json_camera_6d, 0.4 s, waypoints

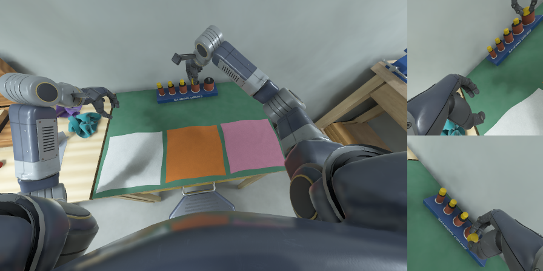R -47 -259 635, 0 49 87, -44 -78 44, 13, tips 15 33 124, 24 61 125, 6 62 125, -10 43 56, -22 41 51. L -363 -99 538, 0 49 87, -3 87 -49, 40, tips 15 -19 124, 24 -74 126, 6 -74 125, -10 -40 66, -21 -39 60. Base. Head -8 61. Camera 1394, 0 -49 -87
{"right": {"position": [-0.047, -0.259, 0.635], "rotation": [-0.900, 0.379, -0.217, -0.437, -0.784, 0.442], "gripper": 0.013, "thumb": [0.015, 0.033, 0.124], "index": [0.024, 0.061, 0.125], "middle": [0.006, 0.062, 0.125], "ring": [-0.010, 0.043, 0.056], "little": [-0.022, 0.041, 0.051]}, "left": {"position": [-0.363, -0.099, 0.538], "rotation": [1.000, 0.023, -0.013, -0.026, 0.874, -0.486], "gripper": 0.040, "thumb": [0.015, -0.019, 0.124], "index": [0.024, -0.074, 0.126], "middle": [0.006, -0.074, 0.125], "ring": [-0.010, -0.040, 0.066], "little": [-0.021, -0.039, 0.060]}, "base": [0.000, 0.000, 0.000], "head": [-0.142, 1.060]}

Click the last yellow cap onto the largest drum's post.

{"right": {"position": [0.009, -0.312, 0.665], "rotation": [-0.949, 0.275, -0.156, -0.316, -0.828, 0.463], "gripper": 0.000, "thumb": [0.017, 0.052, 0.118], "index": [0.022, 0.052, 0.122], "middle": [0.005, 0.053, 0.121], "ring": [-0.010, 0.042, 0.056], "little": [-0.021, 0.041, 0.052]}, "left": {"position": [-0.363, -0.099, 0.538], "rotation": [1.000, 0.023, -0.012, -0.026, 0.874, -0.486], "gripper": 0.041, "thumb": [0.015, -0.019, 0.124], "index": [0.024, -0.074, 0.126], "middle": [0.006, -0.074, 0.125], "ring": [-0.010, -0.040, 0.066], "little": [-0.021, -0.039, 0.060]}, "base": [0.000, 0.000, 0.000], "head": [-0.142, 1.060]}
